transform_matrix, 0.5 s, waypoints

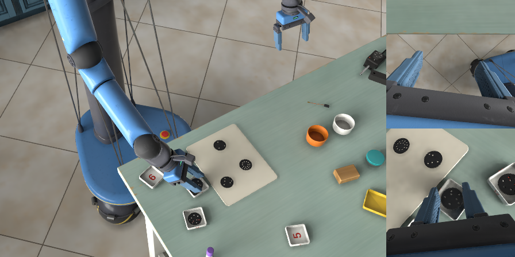R 558 -189 35, 56 37 -74, 55 -84 0, 41. L 467 402 150, 25 -3 -97, -44 -89 -9, 94. Base. Camera 989 -751 1342, -36 44 -82, 74 67 3
right matrix: 0.622 0.550 0.557 0.558 0.406 -0.835 0.371 -0.189 0.670 -0.005 -0.743 0.035; gripper: 0.041
left matrix: 0.863 -0.438 0.254 0.467 -0.446 -0.895 -0.026 0.402 0.239 -0.090 -0.967 0.150; gripper: 0.094
base: 0.000 0.000 0.000

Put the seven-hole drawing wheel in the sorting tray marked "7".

right matrix: 0.628 0.543 0.557 0.556 0.408 -0.840 0.358 -0.190 0.662 0.003 -0.749 0.025; gripper: 0.037
left matrix: 0.863 -0.438 0.254 0.468 -0.446 -0.895 -0.027 0.402 0.239 -0.090 -0.967 0.150
